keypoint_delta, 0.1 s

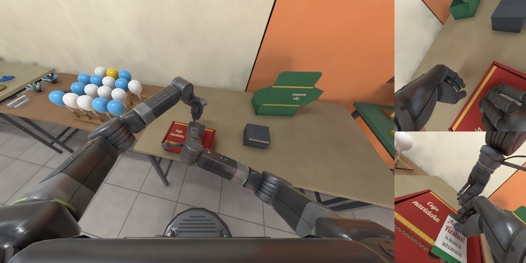R -20 529 417, 4 88 47, 8 -47 88, 11, tips 14 34 124, 21 60 125, 4 60 125, -12 61 121, -28 63 109. L -8 514 507, -13 98 -16, -62 -20 -76, 5, tips 15 -37 125, 21 -56 125, 4 -57 125, -12 -57 122, -27 -60 109. Base. Head 0 50. Camera 632, 0 78 63, 100 0 0

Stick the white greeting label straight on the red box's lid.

R503506507502504495503497507t499493501i500499500m500500500r500499500l500500500 L498496502497498495502500502t500500500m500500500r500500500l500500500 B500500500 E500499
